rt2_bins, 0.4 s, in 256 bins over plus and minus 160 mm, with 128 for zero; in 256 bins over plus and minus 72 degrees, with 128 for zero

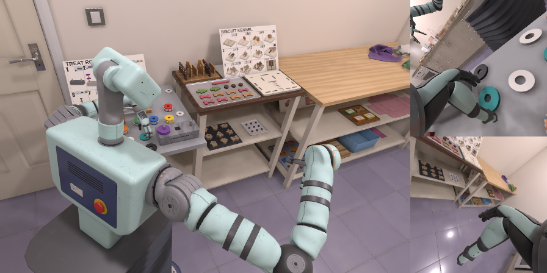R 430 -499 267, 0 0 -100, 100 0 0, 81, tips 13 -10 103, 18 89 104, 3 90 105. L 479 280 31, 0 -1 -100, 30 95 -1, 72, tips 13 3 104, 20 -81 105, 6 -82 105. Base. Camera -288 -478 942, 67 35 -65, 52 -85 8

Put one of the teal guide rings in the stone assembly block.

0 128 128 128 128 128 128 0 128 128 128 128 128 128 128 128 128 128 128 113 128 129 128 91 128 123 128 128 131 128 128 131 128 128 128 128
